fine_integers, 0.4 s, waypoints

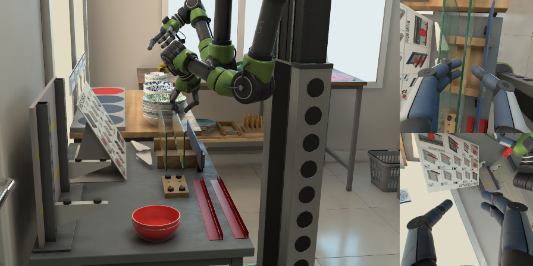R 274 -433 366, 64 55 -53, -46 83 31, 52, tips 0 -35 145, 12 34 147, -12 34 147. L 226 -229 155, 8 -44 -89, -98 13 -15, 16, tips 0 17 146, 12 -16 147, -12 -16 147. Base. Camera 730 1550 591, -30 -91 -28, -95 30 2
27398,-43313,36610,-3709,21662,6299,5175,0,-3486,14528,1152,3399,14667,-1151,3400,14667,22649,-22888,15515,18407,-21800,5823,1611,0,1723,14560,1151,-1625,14668,-1151,-1570,14684,0,0,0

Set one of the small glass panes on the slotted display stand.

27378,-43303,36618,-3706,21656,6308,5187,0,-3507,14531,1151,3429,14672,-1152,3429,14672,23590,-22714,14706,18513,-21453,5112,1601,0,1747,14550,1151,-1669,14668,-1152,-1561,14689,-5,-12,-3
